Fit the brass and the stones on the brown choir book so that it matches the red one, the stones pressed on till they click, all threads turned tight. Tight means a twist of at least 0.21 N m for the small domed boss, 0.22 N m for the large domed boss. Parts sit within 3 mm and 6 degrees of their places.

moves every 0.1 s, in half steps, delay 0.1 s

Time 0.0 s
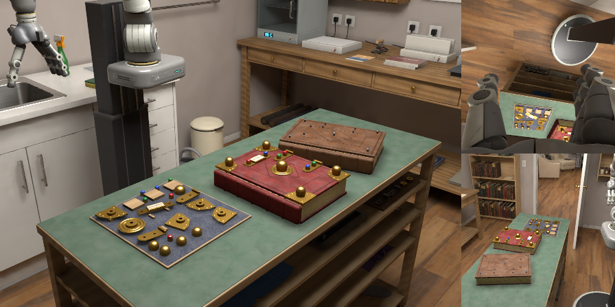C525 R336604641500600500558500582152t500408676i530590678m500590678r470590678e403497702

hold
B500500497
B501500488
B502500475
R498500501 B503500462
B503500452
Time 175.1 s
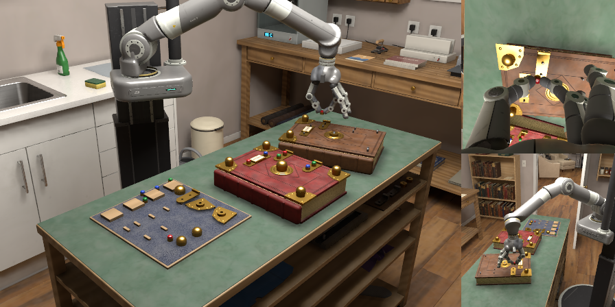C525 R593652691500600500592500462006t500483675i530596676m500513678r470595676e501543684

R514536510
R503520503
R500506500
hold
hold
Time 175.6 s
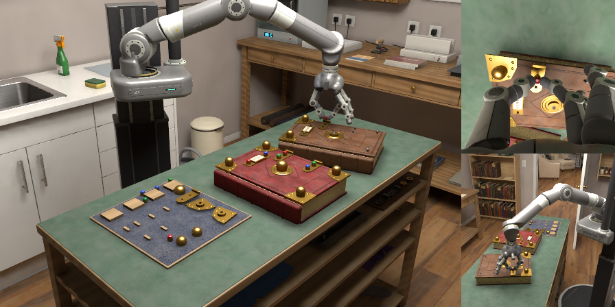C525 R597659693501600500593499463006t500483675i530596676m500513678r470595676e505552686

R499504498
R501510496
R501514497
R499514498
R498512501
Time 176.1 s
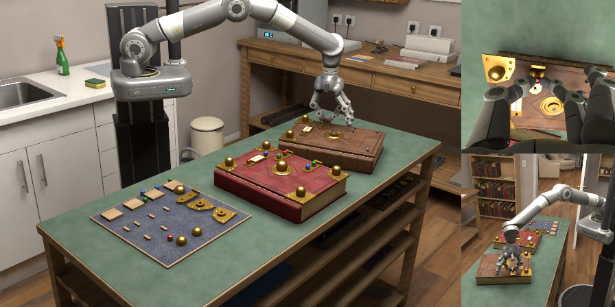C525 R597661693501600501593499463006t500483675i530596676m500513678r470595676e505553686

R500510500
hold
hold
hold
hold
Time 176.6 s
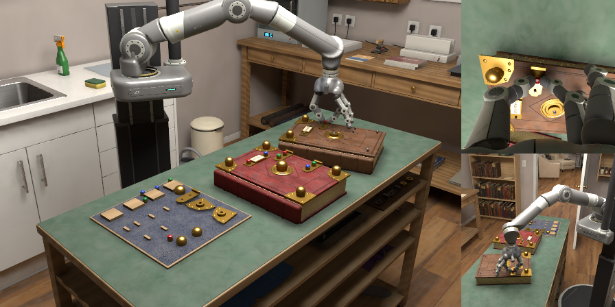C525 R597663693501600500593499463006t500483675i530596676m500513678r470595676e506554686

Rt500508497i500499500m500488495
Rt500501500i500499500m500499500
Rt500498500i500501500m500501500
Rt500498500i500501500m500502500
Rm500501499
hold
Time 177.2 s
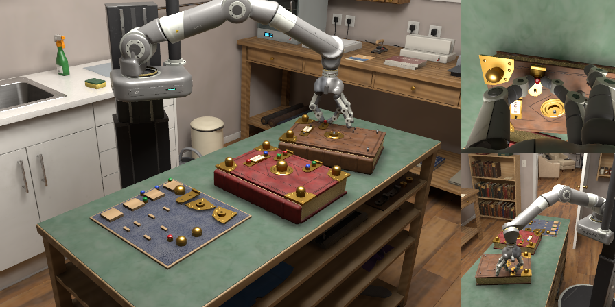C525 R597663693501600500593499463011t500481676i530596676m500515678r470595676e506554686

hold
R500498500
R500494500
R500490500499500503500
R498486501
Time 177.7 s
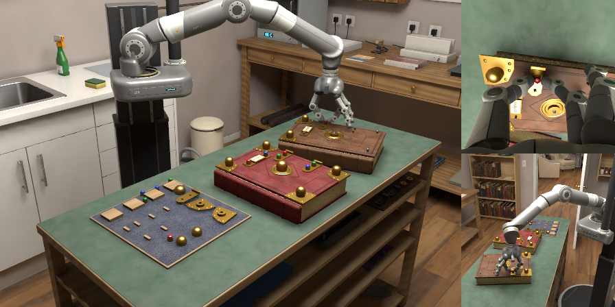C525 R597662693501600500593499463011t500480676i530596676m500515677r470595676e506554686

R498486501i500513493m500502500r500513493
R499490498i500517491r500518490
R499496498i500516490r500523486
Ri500515489r500516489
Rt500499500i500512490r500511491
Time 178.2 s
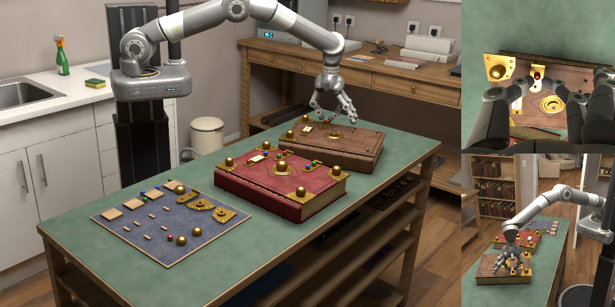C525 R597660692500600500593500463013t500480675i530611668m500517677r470612667e506553686

Ri500510492m500501500r500506494
Rt500504501i500506495m500496501r500504496
Rt500504500
Rt500505500
R498500501t500505500m500494500
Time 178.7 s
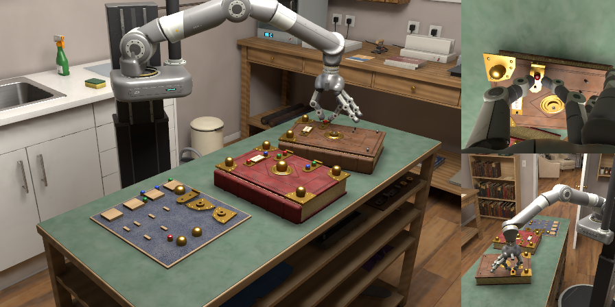C525 R597660692500600500593500463009t500482676i530624657m500515678r470620661e506553686

Rt500505500m500494500r500504496
Rt500505500m500494500
R500500500t500505500
R500502500t500508497i500498502m500487494r500503497
R500504500t500520490i500494505m500469482r500500499
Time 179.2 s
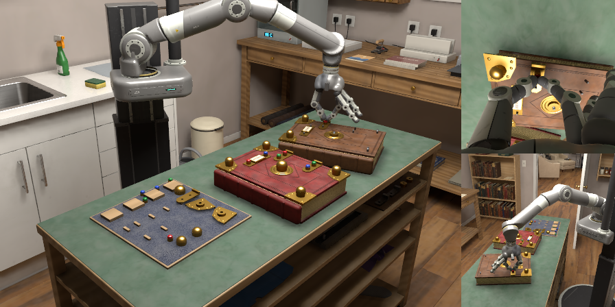C525 R597660693500600500593500463000t500488676i530624657m500509679r470620661e506553686

R500504500t500516492i500493506m500474486r500492506
R500508500t500517492i500492506m500473486r500491507
R498514501t500528483i500492506m500457470r500496503
R498518501t500533479i500492506m500451462r500499500
R497524499i500492505
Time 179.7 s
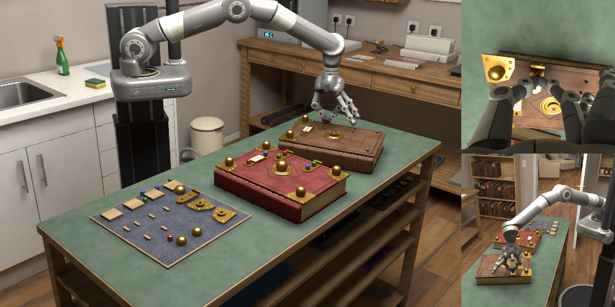C525 R597661693500600500593500463000t500490675i530615664m500507678r470609670e506554686

R496528499t500532480i500492505m500451463
R496534499t500529483i500492505m500455468r500503498
R498534501t500527484i500492505m500457470r500505497
Rt500528484i500492504m500456470r500506496
Rt500529483i500495502m500455469
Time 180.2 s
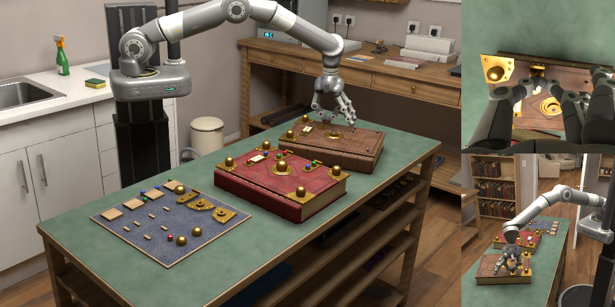C525 R597661693501600500593499463000t500491674i530603672m500507677r470605673e506554686

Ri500497501m500455468
Rt500530482i500499501m500454467
R496528499t500526485i500502499m500459472r500505496
R496516499t500506495i500512493m500483489r500510493
R497504499t500483500i500516490m500514499r500517487
R498492501t500475501i500516490m500526501r500515489
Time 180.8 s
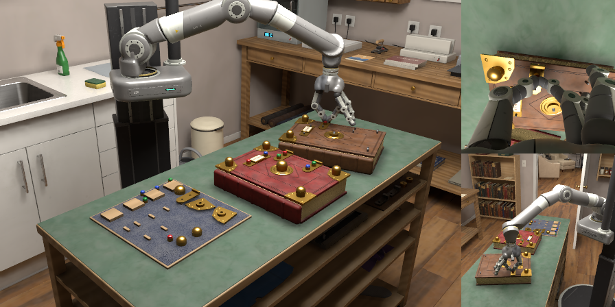C525 R597661693501600500593499463000t500490674i530601673m500507677r470607671e506554686

R495472498500498500500i500514490r500507494
R489454493t500485502i500511492r500505495
R473450478500494500500i500508493r500504496
R452454460500486500500i500505496
R431466444500480500500t500499500r500502498
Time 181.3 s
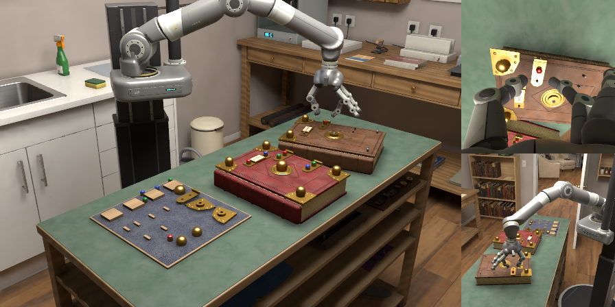C525 R594653691500600500594500466042t500466676i530623659m500532678r470622659e503547685

R417480434501478502500
R414494431501478502500
R416504430501478502500
R416506432501478502500
R414506433501478502500
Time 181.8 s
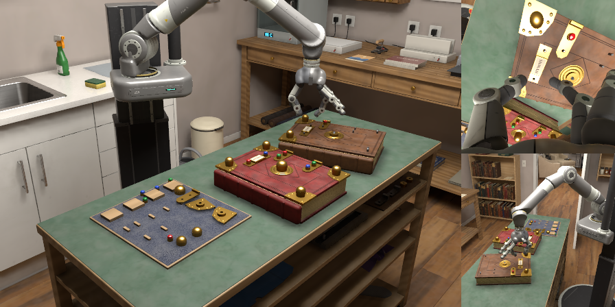C525 R573649673501600500599499486043t500466676i530625657m500532678r470624657e488527673

R414508431499478503500
R414508431499478503500
R416508432500478500500
R416508432500478500500
R414508431501478502500
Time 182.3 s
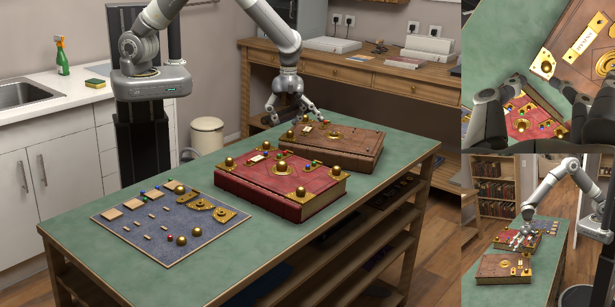C525 R549651655501600500600499507044t500466676i530625657m500533678r470624657e475517663

R414508431501478502500
R416506430501478502500
R416506432499478503500e458482477
R416508432498478501500e458484479
R414508433500478500500
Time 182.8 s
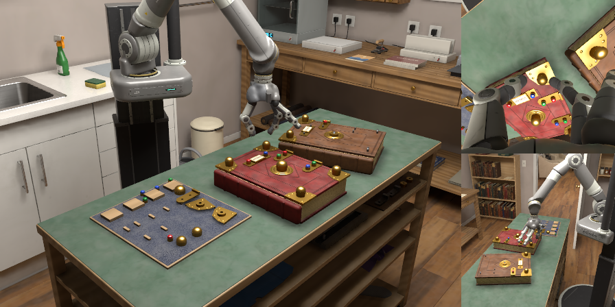C525 R525653636500600500596500529044t500465676i530625657m500533678r470624657e461511654

R414508431501478502500
R414508431501478502500
R416508432500478500500
R416508432498478501500
R414508431499478503500
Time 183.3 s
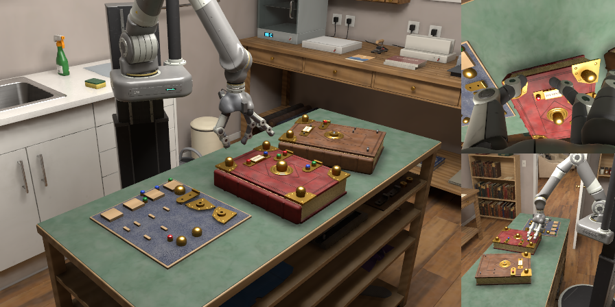C525 R502655617501600500587499549044t500465676i530625657m500533678r470624657e448508646

R414508431501476502500
R416508432500478500500
R416508432498478501500
R416514432498478501500
R416522432500478500500
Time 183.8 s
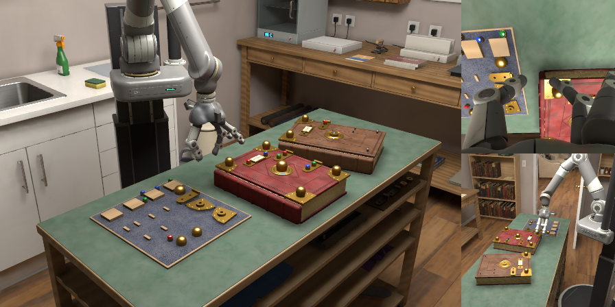C525 R478658598500600500574500567044t500465676i530625657m500533678r470624657e434509637

R423534440500480500500
R437546448498484501500
R457550464499488503500
R479546482
R492532495
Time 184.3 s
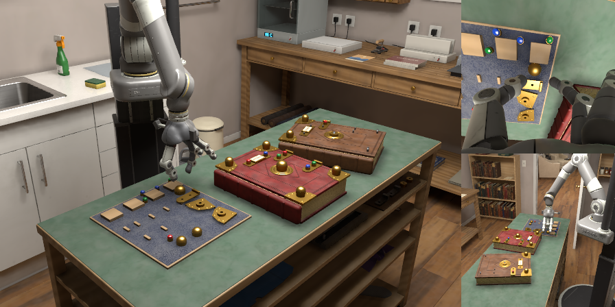C525 R460668584500600501561500579044t500465676i530625657m500533678r470624657e425516625

R498514501
hold
hold
hold
hold
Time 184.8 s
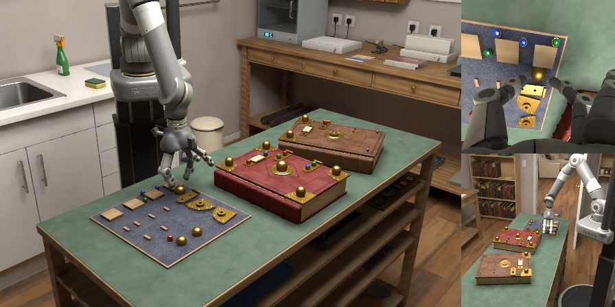C525 R459672583499600500561500579044t500465676i530625657m500533678r470624657e426519623

hold
hold
R502500499
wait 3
R499514503499498498500
R499528503
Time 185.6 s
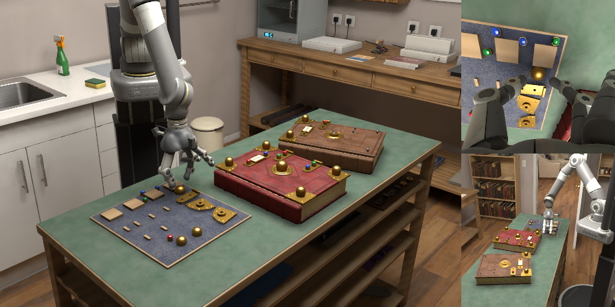C525 R459672583499600500561500579044t500465676i530625657m500533678r470624657e426519623

R499532503
R500526500
R500518500
R500512500
hold
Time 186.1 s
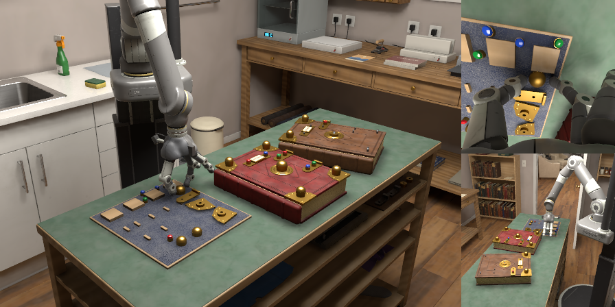C525 R459679583500600500560500580044t500465676i530625657m500533678r470624657e428523619

hold
hold
Rt500504500m500496500
Rt500505500
Rt500505500m500495500
Rt500505500m500496500
